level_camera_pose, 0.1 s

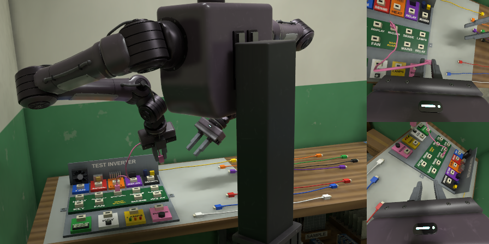R 16 443 1429, -69 66 -28, -64 -38 67, 30. L -95 409 1267, 3 87 50, 95 -18 26, 17. Base. Camera 1442, -1 23 97, 100 5 0
R504611607431566472436462567030 L476602567503587550595482526017 B500500500

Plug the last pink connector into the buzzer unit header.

R509614612438574474424451543030 L474611560493588546597496523000
